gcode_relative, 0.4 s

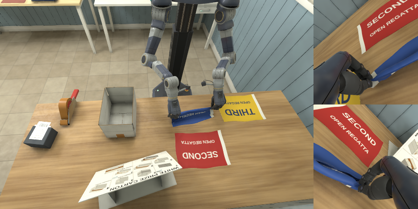R 615 -132 864, -1 0 -100, 98 17 -1, 0, tips 17 38 126, 22 52 126, 8 52 126, -13 47 121, -28 49 109. L 563 139 868, 0 0 -100, -99 -16 0, 0, tips 15 -40 125, 22 -52 126, 6 -49 125, -13 -47 121, -27 -49 109. Base. Camera 1090 -307 1745, -54 6 -84, 5 100 3

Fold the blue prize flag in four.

T1 G91 G1 X-2.3 Y0.9 Z37.1 A0.0 B-0.1 C-4.5 S0.0
T2 G91 G1 X20.7 Y1.7 Z35.7 A0.1 B0.1 C-4.0 S0.0
